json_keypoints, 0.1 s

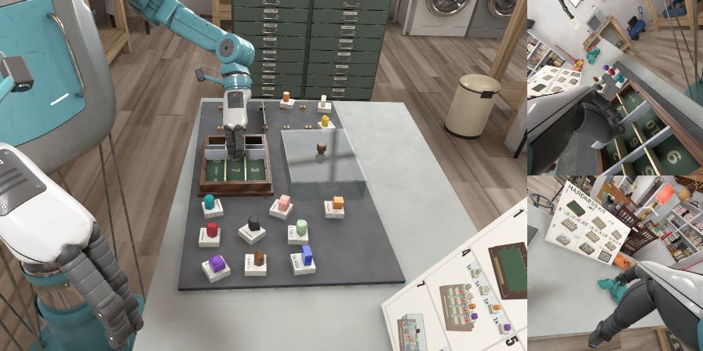R 484 -190 294, 0 0 -100, 100 0 0, 96, tips 15 -12 123, 21 106 124, 4 106 125. L 278 336 59, 4 -2 -100, -60 80 -4, 0, tips 15 -39 124, 21 -53 125, 5 -54 125. Base. Camera 721 -289 584, -40 68 -62, 85 52 2
{"right": {"points": [484.2, -189.9, 414.5, 426.1, -189.9, 294.5, 542.1, -189.9, 294.5], "thumb": [15.0, -12.0, 123.1], "index": [21.2, 105.6, 124.3], "middle": [4.0, 106.3, 125.3]}, "left": {"points": [272.8, 338.3, 179.3, 272.0, 344.4, 59.0, 284.1, 328.2, 59.8], "thumb": [15.0, -38.6, 123.9], "index": [21.4, -53.2, 125.4], "middle": [4.5, -54.4, 125.3]}, "base": [0.0, 0.0, 0.000]}

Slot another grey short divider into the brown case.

{"right": {"points": [484.2, -190.0, 414.5, 426.1, -190.0, 294.6, 542.1, -190.0, 294.4]}, "left": {"points": [276.0, 333.2, 174.3, 273.4, 343.3, 54.4, 285.3, 327.2, 54.4], "thumb": [15.9, -42.3, 122.8], "index": [20.9, -51.0, 124.9], "middle": [4.6, -53.4, 124.9]}, "base": [0.0, -0.1, 0.000]}
